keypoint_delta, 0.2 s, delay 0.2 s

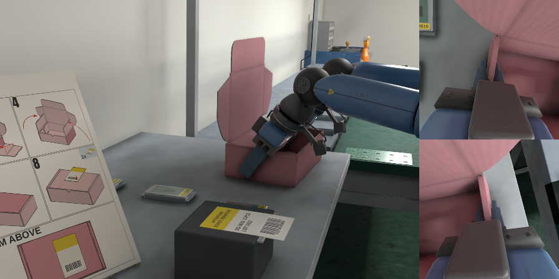R 188 329 1242, -51 83 24, 43 0 90, 13. L 89 329 1034, -51 83 24, 43 0 90, 16. Base. Camera 358, 0 25 97, 100 -2 0

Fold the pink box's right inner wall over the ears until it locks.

R505463498492498488505498514 L504468497503498510493498490 B500500500
